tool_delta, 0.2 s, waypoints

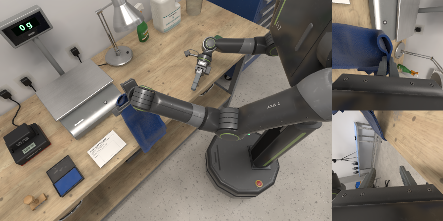R 74 758 578, -38 50 -78, 7 86 51, 60. L -200 639 477, -44 66 62, -38 -75 53, 5. Camera 1743, -7 85 51, 100 8 0

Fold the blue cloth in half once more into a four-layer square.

R500500500499499500500 L499503529498497501496
